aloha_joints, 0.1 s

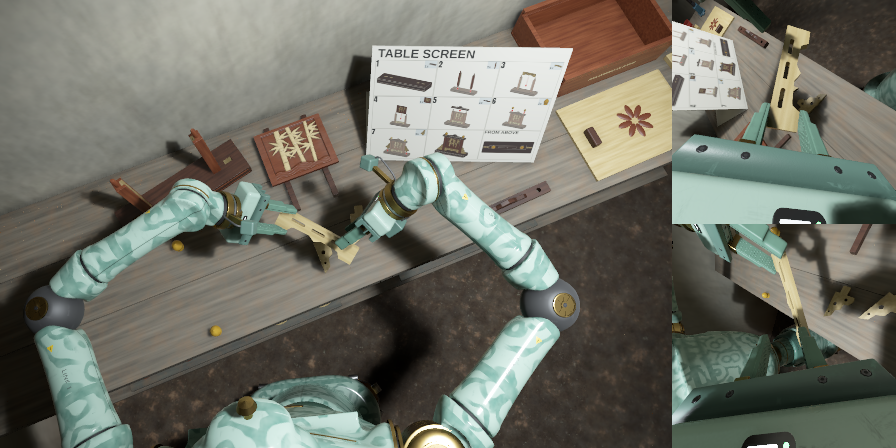R joints 98 52 -77 98 -80 97 -30, 466 -154 258, -22 65 -72, 65 -45 -61, 39. L joints 94 28 -81 91 128 -65 115, 522 -33 216, -1 -73 -68, -65 52 -55, 39. Torso joints 289. Base. Camera 233 -112 1212, 26 -2 -96, -10 -100 0
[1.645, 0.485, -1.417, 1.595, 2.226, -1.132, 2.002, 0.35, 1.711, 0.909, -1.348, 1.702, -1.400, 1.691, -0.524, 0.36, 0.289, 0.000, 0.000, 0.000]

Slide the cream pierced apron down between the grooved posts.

[1.673, 0.479, -1.367, 1.631, 2.288, -1.236, 1.862, 0.26, 1.727, 0.851, -1.363, 1.601, -1.355, 1.818, -0.622, 0.36, 0.289, 0.000, 0.000, 0.000]
